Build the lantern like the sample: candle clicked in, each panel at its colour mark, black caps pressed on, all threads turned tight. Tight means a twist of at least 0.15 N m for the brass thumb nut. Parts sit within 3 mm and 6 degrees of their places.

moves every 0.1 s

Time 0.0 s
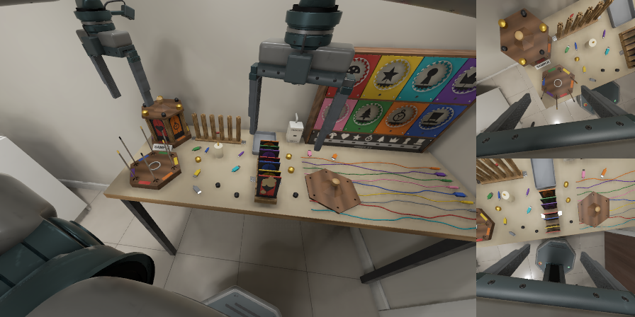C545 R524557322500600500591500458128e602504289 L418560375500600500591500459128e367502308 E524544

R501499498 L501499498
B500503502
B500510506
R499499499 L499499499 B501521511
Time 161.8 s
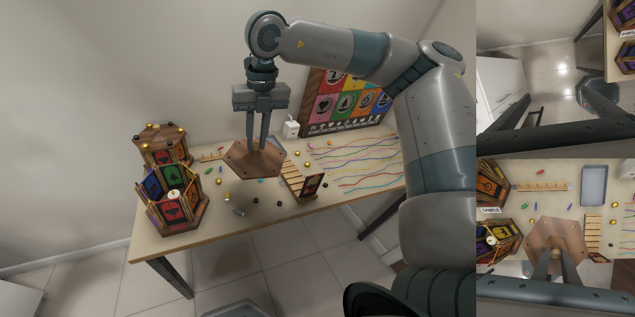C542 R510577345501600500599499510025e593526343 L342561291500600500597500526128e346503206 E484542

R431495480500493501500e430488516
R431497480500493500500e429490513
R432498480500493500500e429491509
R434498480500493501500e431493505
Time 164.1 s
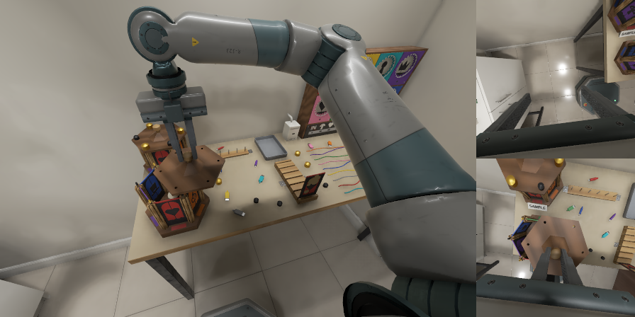C542 R465576334500600500597500525025e549520349 L343561291500600500597500526128e346503206 E484542

R457499487
R457499488
R466501490
R476503493
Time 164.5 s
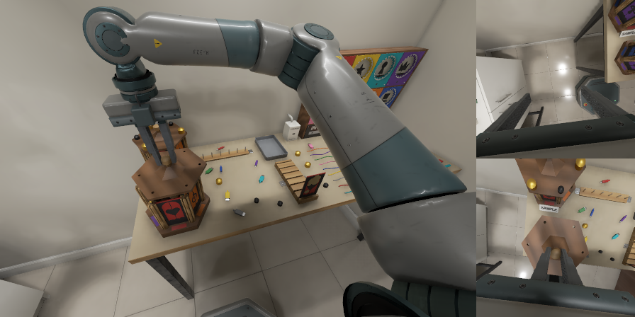C542 R452577331501600500597499525025e536520347 L343561291500600500597500526128e346503206 E484542

R487505496
R494508497
R499510499
R501511499
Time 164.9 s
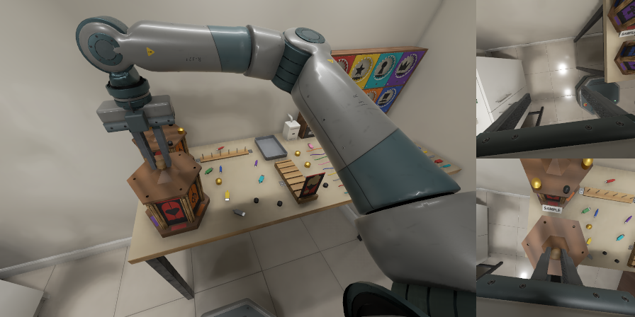C542 R449580330500600500597500525025e532521347 L343561291500600500597500526128e346503206 E484542

R501510499
R501507499e499503501
Re499501500
R501502499
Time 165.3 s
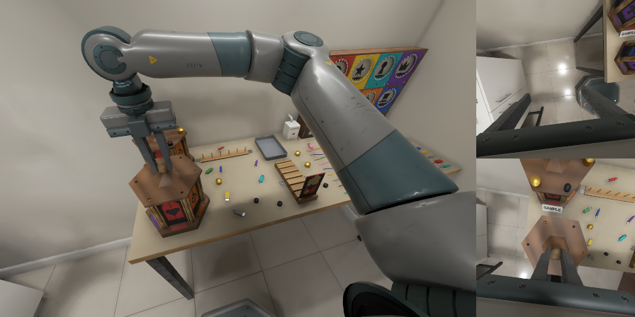C542 R449583330500600500597500526025e532523347 L343561291500600500597500526128e346503206 E484542

hold
hold
hold
R502502499
R502505499
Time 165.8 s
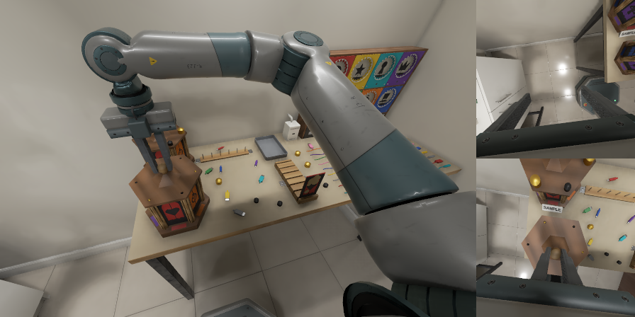C542 R449583330500600501597500525025e532523347 L343561291500600500597500526128e346503206 E484542

R502507500
R501506500
hold
hold
R501501499500500500500
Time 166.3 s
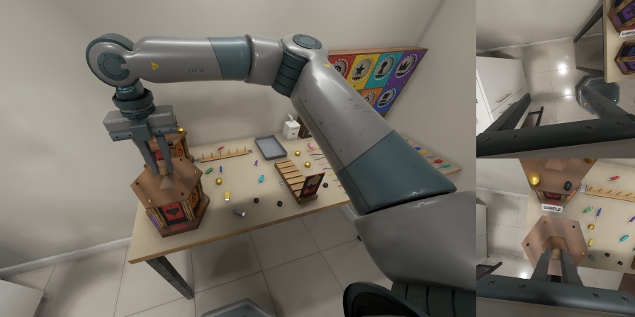C542 R449585330500600500597500525025e532524348 L343561291500600500597500526128e346503206 E484542

hold
hold
R502502499500500500517
hold
hold
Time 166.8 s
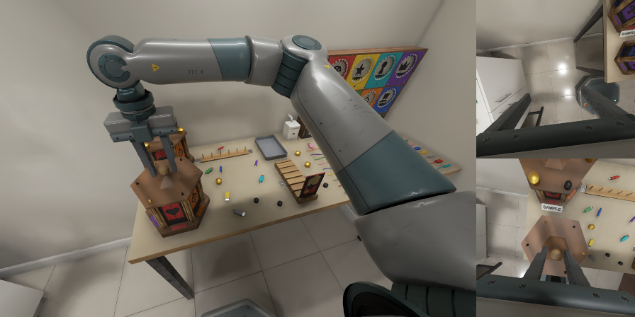C542 R449586330500600500597500525042e532524348 L343561291500600500597500526128e346503206 E484542

hold
R501490499
R501476499
R508462501
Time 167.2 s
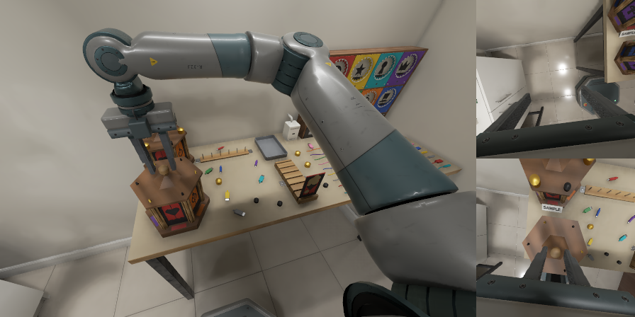C542 R449582330500600500597500525042e532523347 L343561291500600500597500526128e346503206 E484542

R519455502500502500500
R536462505500503500500
R553479508500505500500e550490505
R565496510500507500500e561500508
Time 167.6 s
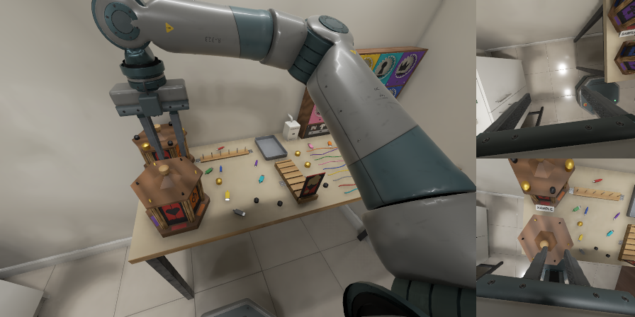C542 R461571332500600500598500522042e541517347 L343561291500600500597500526128e346503206 E484542

R571507512500508500500e569507508
R572513511499508500494e569511505
R572514511499508499500
R572515511499508499500
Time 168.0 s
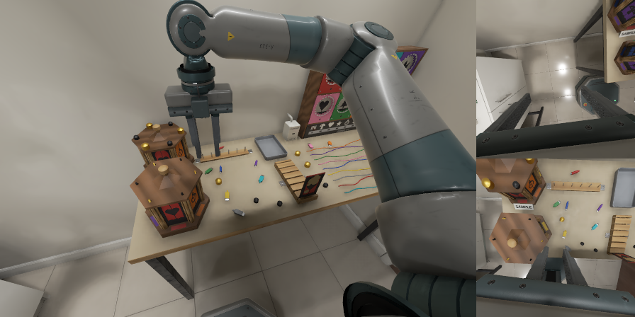C542 R483575335499600500599501513036e563519348 L343561291500600500597500526128e346503206 E484542

R573515511500508499500
R573515511500508499500
R573514511500508499500e572517486
R573514511500508500500e572518481
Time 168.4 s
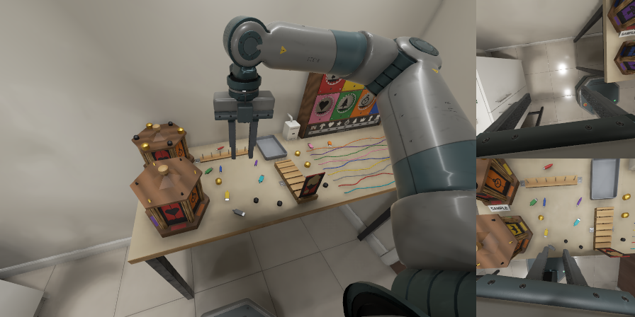C542 R505580339500600500600500504036e586525346 L343561291500600500597500526128e346503206 E484542

R573515511500507500500e572518476
R573515511500507500500
R573515511500508499500
R573515511500508499500
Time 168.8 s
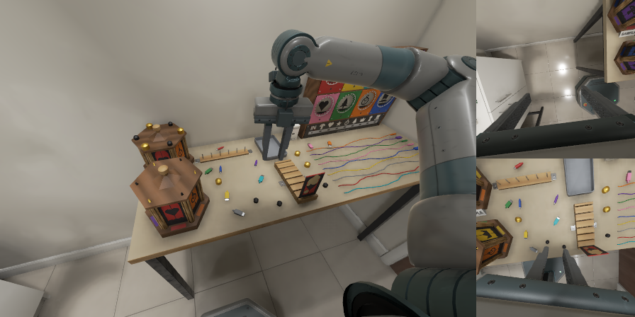C542 R528585342499600500600501496036e609532337 L342561291500600500597500526128e345503206 E484542

R572515511500508499500
R573515511500508499500e559521458
R573514511500508499500e555519455
R572516511500508499500e552519453
